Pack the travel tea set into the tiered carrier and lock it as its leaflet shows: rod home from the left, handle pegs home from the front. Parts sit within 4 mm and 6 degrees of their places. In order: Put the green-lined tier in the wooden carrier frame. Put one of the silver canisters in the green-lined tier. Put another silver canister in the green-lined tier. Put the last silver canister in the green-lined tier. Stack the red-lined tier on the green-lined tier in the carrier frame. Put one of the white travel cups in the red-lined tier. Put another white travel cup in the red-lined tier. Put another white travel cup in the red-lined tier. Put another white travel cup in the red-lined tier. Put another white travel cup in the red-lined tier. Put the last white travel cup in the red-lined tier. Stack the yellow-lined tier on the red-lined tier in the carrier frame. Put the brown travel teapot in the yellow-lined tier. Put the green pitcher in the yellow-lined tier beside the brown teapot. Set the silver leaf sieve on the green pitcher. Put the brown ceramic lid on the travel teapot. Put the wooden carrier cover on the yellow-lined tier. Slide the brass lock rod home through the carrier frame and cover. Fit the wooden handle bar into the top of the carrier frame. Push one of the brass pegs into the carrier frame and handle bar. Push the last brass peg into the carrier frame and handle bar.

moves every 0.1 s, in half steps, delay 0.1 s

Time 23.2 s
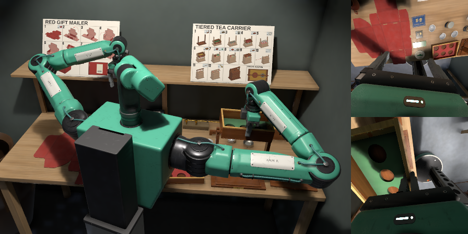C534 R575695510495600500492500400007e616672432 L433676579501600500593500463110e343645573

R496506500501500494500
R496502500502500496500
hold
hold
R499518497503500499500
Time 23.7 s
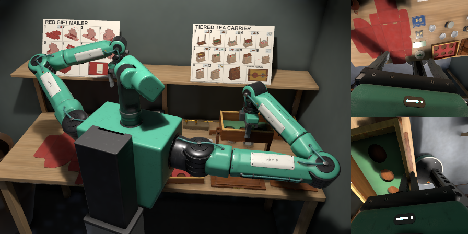C534 R575697510498600500492499400007e616672433 L433676579501600500593500463110e343645573

R498542499
R496554498
R498554499
R498556499
R498556499
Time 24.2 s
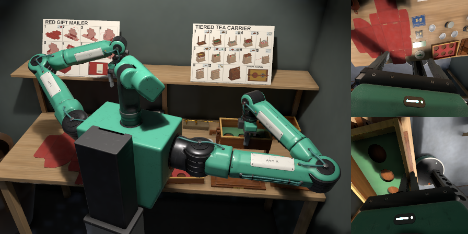C534 R575711510499600500492500400007e615674429 L433676579501600500593500464110e343645573

R497554496
R497554496
R498554499
R497556501
R498556499
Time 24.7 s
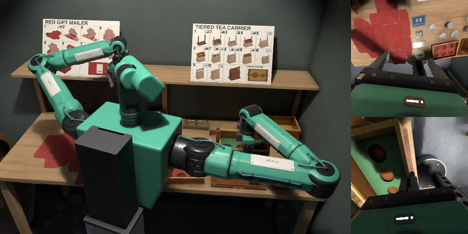C534 R575726509499600500492500400007e615676426 L433676579501600500593500464110e343645573

R496556498
R496556498501498498500
R498554499
R498556499
R498556499
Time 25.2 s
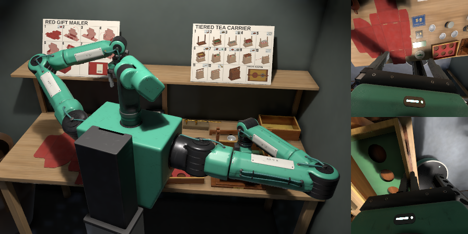C534 R574744509499600499493499400007e615678427 L433676579501600500593500463110e343645573

R496556498
R496554498e503506515
R498548499e502502517
R497540501
R496522498
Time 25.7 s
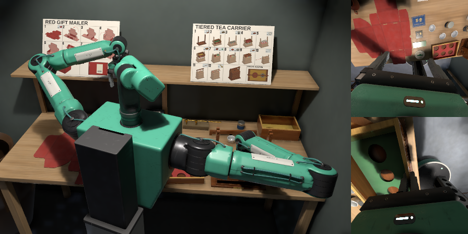C534 R574759509500600499492499400007e616680431 L433676579501600500593500463110e343645573

hold
hold
hold
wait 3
R497492501499500502500
R497490501496498503500
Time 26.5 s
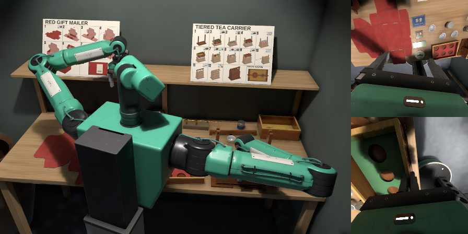C534 R574760509499600498492498400007e616680431 L433676579501600500593500464110e343645573

R497494501498498504500
R497502501
R501502503
R503500506
R503500506503500499500
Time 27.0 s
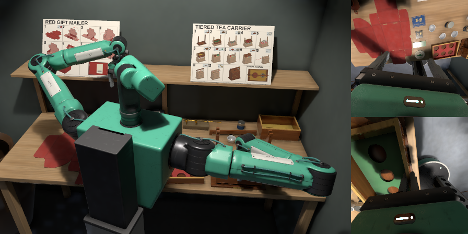C534 R575761510497600496492496400007e616681432 L433676579501600500593500463110e343645573

R501504503505500498500
R496506498505500498500
R494504494505500498500
R494502494
hold
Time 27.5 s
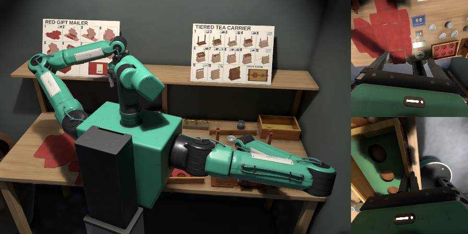C534 R575762510499600499492499400007e616681432 L433676579501600500593500464110e343645573

hold
hold
hold
hold
hold
R498496499
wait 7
R498498499500500500523
hold
hold
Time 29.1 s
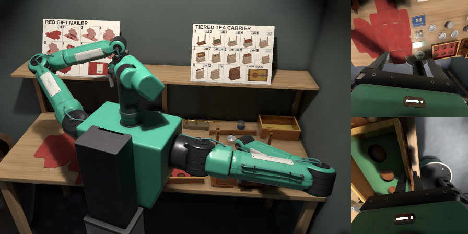C534 R574762510499600499492499400030e616681432 L433676579501600500593500464110e343645573

hold
R499492497
R499468497
R500442500500498500500
R497420505501494503500
R492408514504488505500
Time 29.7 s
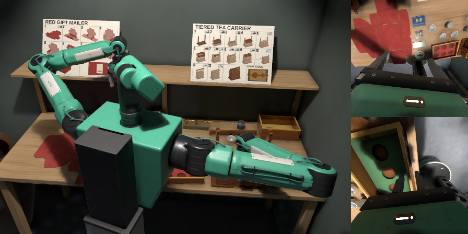C534 R574751510498600499494499400030e616679429 L433676579501600500593500464110e343645573

R486398535509474509500
R480400559511466513500
R475424589506478510500
R475456609500496504500e518502628
R479482623496508500500e509502648
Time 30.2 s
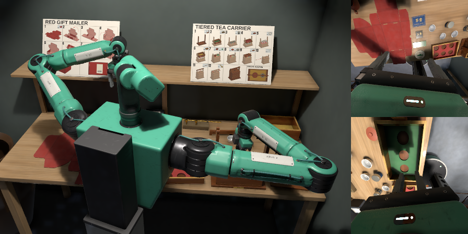C534 R570731526490599505512506401030e618678445 L433676579501600500593500464110e343645573

R484500623495516497500e498504644
R486510624497518494500e486504645
R488514620496516491500e476506637
R489516617498514492500
R491520611499512493500
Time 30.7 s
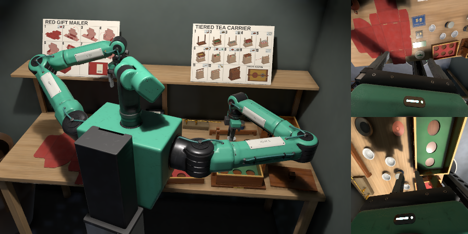C534 R567732559495600500499500400030e614679482 L433675579501600500593500463110e343645573

R495520586499510493500
R498516558498508495500
R500508525
R499502506
hold
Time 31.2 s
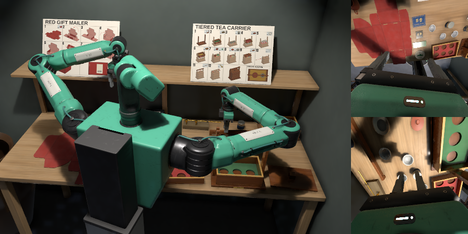C534 R566736576499600498492498400030e609680495 L433676579501600500593500463110e343645572

hold
hold
hold
R503500499
hold
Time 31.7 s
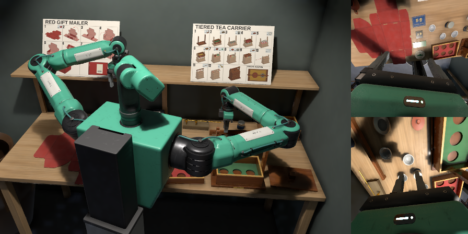C534 R566737576499600499492498400030e609681495 L433676579501600500593499464110e343645572

hold
hold
Re498486504
Re500460504 Le502498501
Re497444505
